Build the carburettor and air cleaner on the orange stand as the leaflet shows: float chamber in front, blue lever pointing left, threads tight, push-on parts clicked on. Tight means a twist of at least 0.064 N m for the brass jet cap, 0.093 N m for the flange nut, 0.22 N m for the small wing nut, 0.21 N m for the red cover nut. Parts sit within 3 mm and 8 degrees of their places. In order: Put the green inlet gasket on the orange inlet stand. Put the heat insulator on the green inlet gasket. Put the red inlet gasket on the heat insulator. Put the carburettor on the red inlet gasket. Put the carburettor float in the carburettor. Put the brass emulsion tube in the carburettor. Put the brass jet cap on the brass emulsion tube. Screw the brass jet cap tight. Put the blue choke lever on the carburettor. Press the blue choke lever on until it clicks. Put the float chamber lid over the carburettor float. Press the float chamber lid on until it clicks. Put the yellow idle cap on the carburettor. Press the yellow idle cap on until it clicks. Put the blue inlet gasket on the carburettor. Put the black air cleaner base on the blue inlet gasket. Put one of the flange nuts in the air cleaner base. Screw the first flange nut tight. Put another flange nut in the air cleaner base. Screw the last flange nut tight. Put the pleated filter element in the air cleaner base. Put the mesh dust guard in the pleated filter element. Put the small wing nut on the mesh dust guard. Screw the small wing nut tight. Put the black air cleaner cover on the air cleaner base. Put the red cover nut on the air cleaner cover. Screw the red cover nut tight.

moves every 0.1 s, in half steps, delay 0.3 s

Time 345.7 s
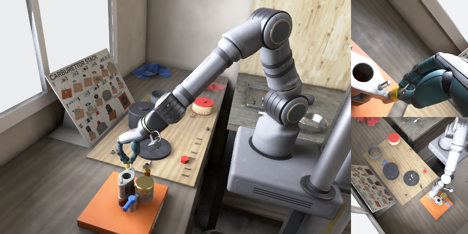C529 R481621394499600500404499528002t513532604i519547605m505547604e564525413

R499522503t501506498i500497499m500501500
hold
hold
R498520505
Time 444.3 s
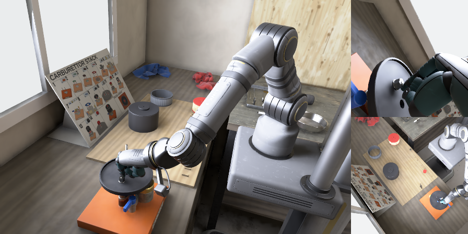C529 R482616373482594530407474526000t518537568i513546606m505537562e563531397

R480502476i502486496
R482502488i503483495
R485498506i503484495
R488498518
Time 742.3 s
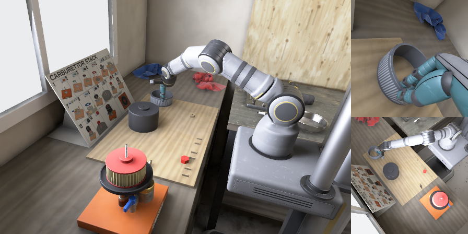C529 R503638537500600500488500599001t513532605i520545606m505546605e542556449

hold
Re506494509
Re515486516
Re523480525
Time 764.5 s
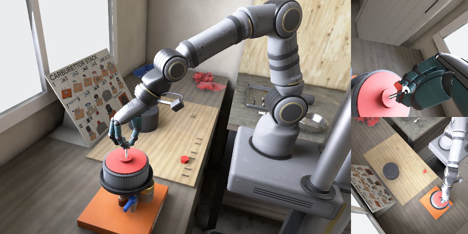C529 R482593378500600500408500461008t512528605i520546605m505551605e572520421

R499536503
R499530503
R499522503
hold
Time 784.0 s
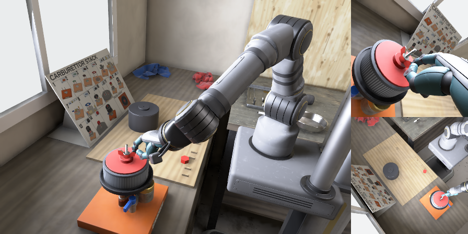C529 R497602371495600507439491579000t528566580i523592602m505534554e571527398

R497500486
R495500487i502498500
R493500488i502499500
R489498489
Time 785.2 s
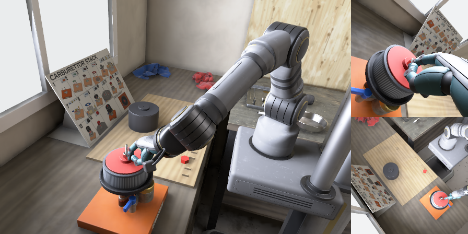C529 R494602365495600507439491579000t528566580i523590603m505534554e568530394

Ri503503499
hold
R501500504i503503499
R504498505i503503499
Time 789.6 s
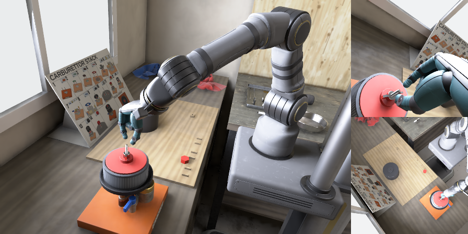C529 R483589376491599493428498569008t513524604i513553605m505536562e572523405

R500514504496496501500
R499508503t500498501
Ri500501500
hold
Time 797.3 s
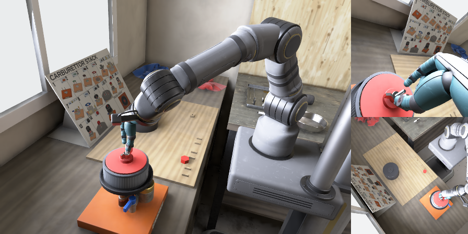C529 R482594378488599494456500590011t512523605i513556606m505536562e565529399

R499498503498428501500
R499498503498430501500
R499498503498432501500
R500498504500434500500
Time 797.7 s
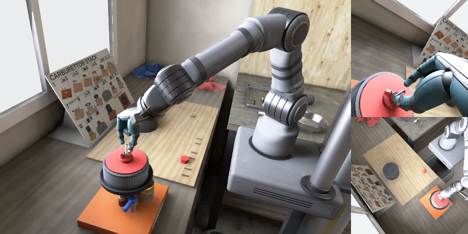C529 R482594378491599490426500567011t512523605i513556606m505536562e571524405

R500498504500438500500
R500498504500440500500
R499498503500440500500
R497498503500442500500
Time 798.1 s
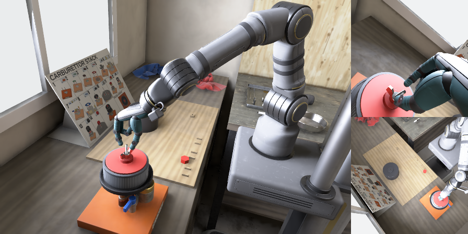C529 R482594378495599487407500536011t512523605i513556606m505536562e574521411

R497498503500442500500
R497498503498442501500
R499500503498440501500
R498500501500438500500
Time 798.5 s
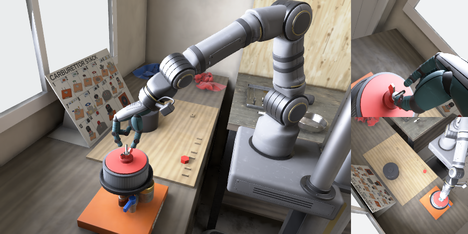C529 R482594378499599486400500509011t512523605i513556606m505536562e575519415

R498500501500438500500
R498498501500436500500
R496496501498434501500
R498498501498430501500
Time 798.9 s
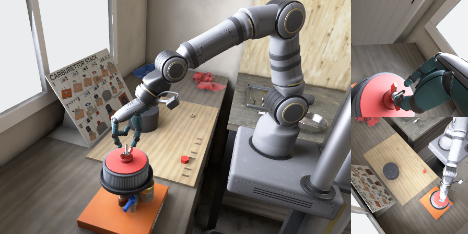C529 R482594378504599487403501474011t512523605i513556606m505536562e573520420

R498498501498428501500
R498498501498426501500
R499498503498426501500
R499500503500424500500
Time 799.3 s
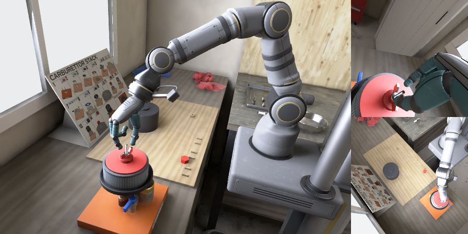C529 R482594378509599489418501442011t512523605i513556606m505536562e568522425

R499500503500426500500
R498500501500426500500
R498500501500426500500
R500500500500426500500
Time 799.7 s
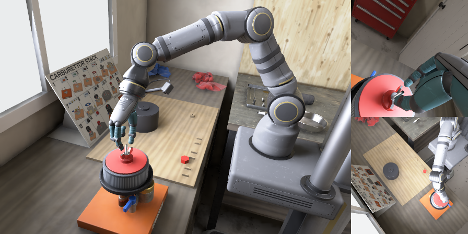C529 R482594378512599493447500415011t512523605i513556606m505536562e560527431

R500500500500430500500
R501500502500438500500
R501500502500448500500
R501500502500460500500
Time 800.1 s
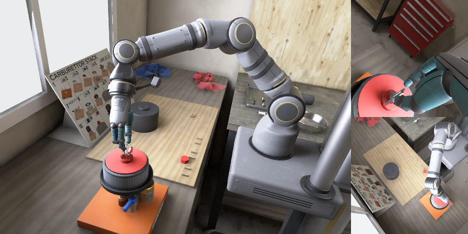C529 R482594378514599498484500401011t512523605i513556606m505536562e550536432

hold
R501498502500488500500
hold
hold
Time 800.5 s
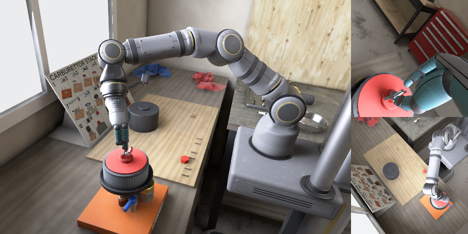C529 R482594378514599502510500400011t512523605i513556606m505536562e543544429

hold
R501504502
R501510502
R501518502
R501522502
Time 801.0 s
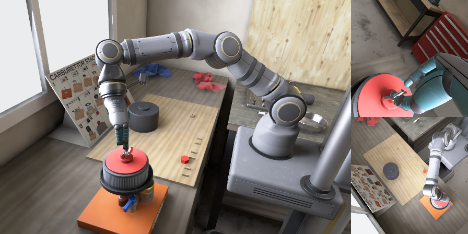C529 R482594378514599502515500401011t512523605i513556606m505536562e542545428

R501526502
R501526502
R501522502
R501516502
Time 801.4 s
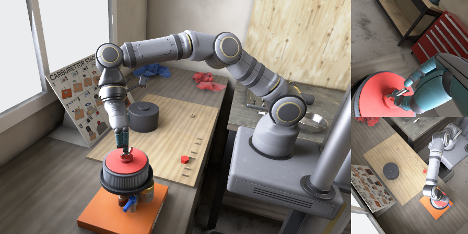C529 R482597378514599502515500401011t512523605i513556606m505536562e542546429

hold
hold
hold
hold
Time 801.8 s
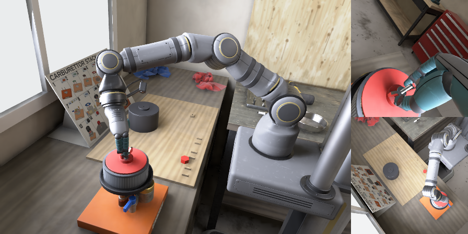C529 R482600378514599502515500401011t512523605i513556606m505536562e541546429

R501498502499504498500
R501498502499514498500
R500498504500526500500
R500498504500536500500
R501500504498542501500
R501500504498546501500
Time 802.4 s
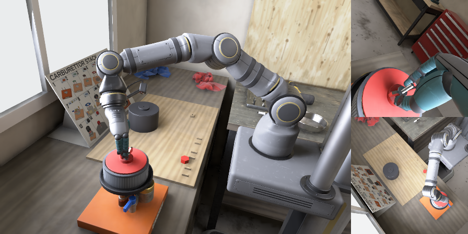C529 R482601378514599502513500401011t512523605i513556606m505536562e541546429

R501498504498548501500
R501498504500548500500
R501498502500548500500
R499498503500548500500
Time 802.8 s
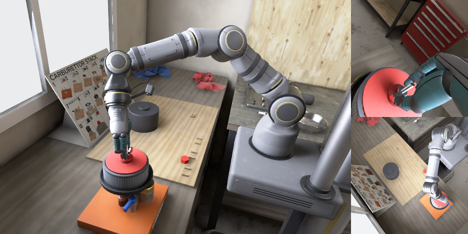C529 R482601378514599499493500400011t512523605i513556606m505536562e546540432

R499498503500548500500i500499499
R500498504500546500500t504501499
R500498504500542500500t505502499i499499499
R500498504500536500500t507502500
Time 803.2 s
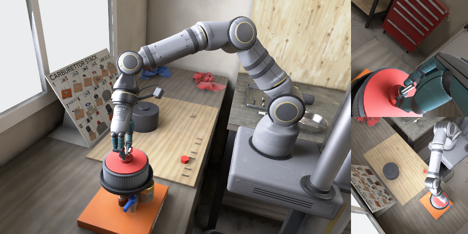C529 R482600378514599495468500405012t509522605i513556606m505536562e552534433

R500498504500528500500
Rt508502500i498499500
Rt508503500
Rt509503500
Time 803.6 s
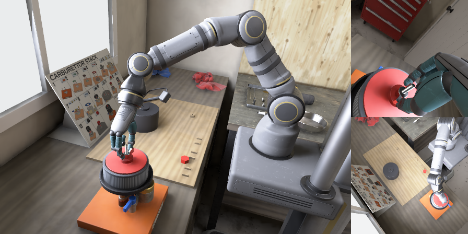C529 R482601378512599493447500415012t509522604i514556605m505536562e557530432

Rt509503500
Rt510503500
Rt510503500
Rt510503500i498498500
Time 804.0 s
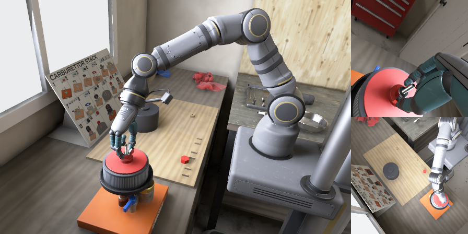C529 R482601378512599492442500419011t510522604i513556605m505536562e558528431

hold
R499498503500504500500t510503499i498497499
R499498503500510500500t511503499
R499498503500516500500
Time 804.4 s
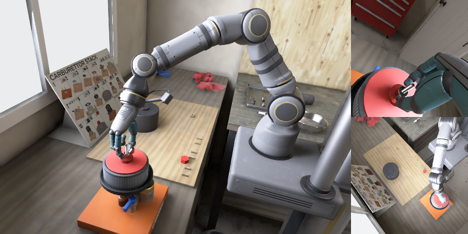C529 R482601378512599492442500419011t511523605i513557606m505536562e558528432

R501498502500522500500t511504499
R501498502500522500500
hold
Rt511505499i499497499
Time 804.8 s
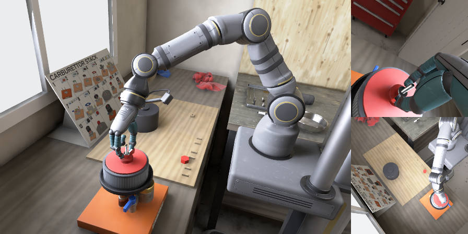C529 R482601378511599491439500420012t512522604i512556605m505536562e559528431

hold
hold
R501498502500492500500t512501499i499502499
R501498502500480500500t512500499i499503499
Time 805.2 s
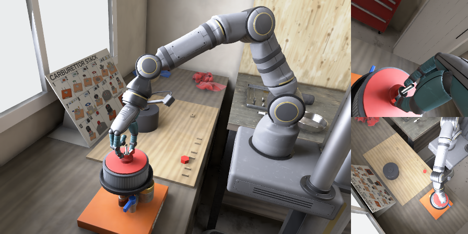C529 R482601378511599491433500426012t512522604i512556605m505536562e560527430

R501498502500470500500t512499499i499504499
R501498502498464501500t511498500i498504500
R502496499498462501500i499505501
R502496499498464501500t508498500i499504501
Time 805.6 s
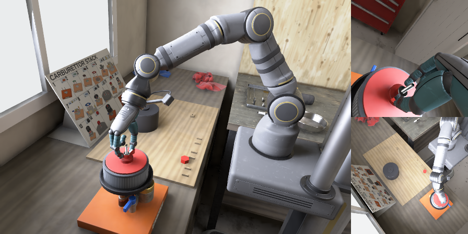C529 R482601378511599491437500422013t514522604i513557604m505536562e560527431

R502492499500474500500t505498500
R504486499t503498500i501500500
R504470500t501499500i501499500
R503456501500498500500t500499500
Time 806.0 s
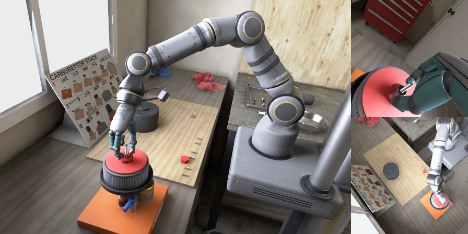C529 R481600378512599493454500411017t519519604i512562605m505536562e555531433

R503450501t498500500
R499454503t495501500
R501466502t494501500
Rt495501500
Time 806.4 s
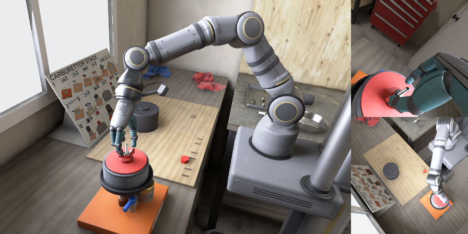C529 R482597378513599494458500409019t520517604i513561605m505536562e555531433

hold
hold
hold
hold
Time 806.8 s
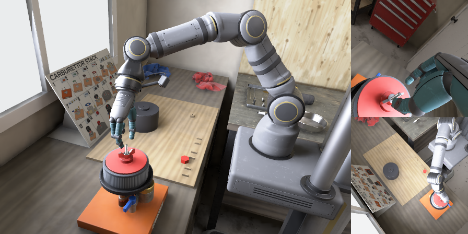C529 R482591378513599494458500409018t514518604i513561605m505536562e556530432

Rt500497501i500504501
Rt500488501i500513501
Rt500479500i500522500
Rt500476498i500523498
Rt500481497
hold
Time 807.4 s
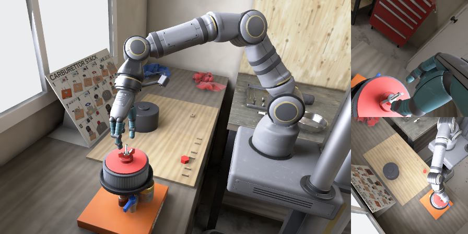C529 R482591378513599494458500409029t513512606i513569606m505536562e556530432

Rt500496499
hold
hold
hold
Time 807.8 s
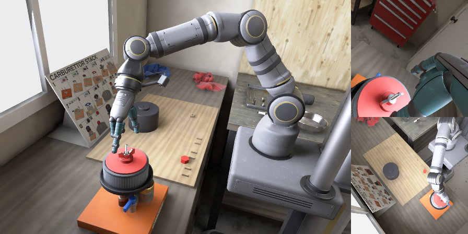C529 R482591378513599494458500409059t513490603i513588604m505536562e556530432

R499494520500504500500t500504501i500499500
R500490539501508502500t500510499i500493500
R501494568501514502500t500513495i500488494
R502504594501518504500t500509495i500489491
R503518617501520504500t500504495i500497494
R504528632503524503500t500503497i500501499
